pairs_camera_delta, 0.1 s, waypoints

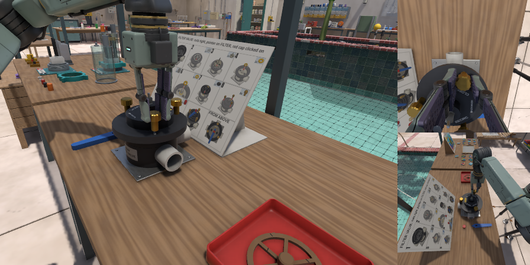R -90 -44 477, -4 90 44, -78 25 -57, 25. Camera 331, 3 -89 -45

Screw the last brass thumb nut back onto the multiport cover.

position x=+0 y=+5 z=+3 grip=-5
